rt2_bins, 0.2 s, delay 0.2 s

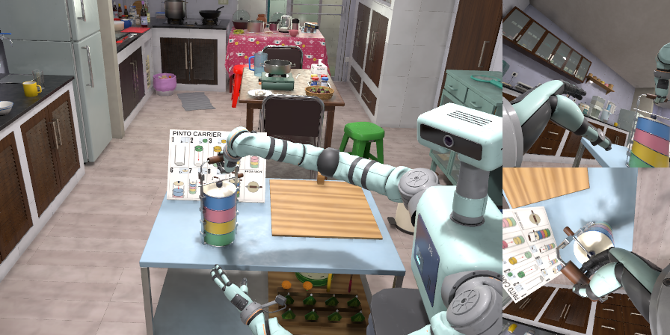R 652 -527 328, 62 -77 -16, -11 12 -99, 19, tips 13 23 105, 20 54 105, 6 54 105. L 560 -143 148, 30 -95 0, -79 -25 -56, 81, tips 13 10 103, 18 -89 104, 3 -90 105. Base. Camera 422 894 988, 8 -90 -43, -99 -10 3

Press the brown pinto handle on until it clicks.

0 128 128 122 128 128 128 231 128 128 128 128 129 128 129 129 128 128 128 128 128 128 128 0 128 128 128 128 128 128 128 128 128 128 128 128
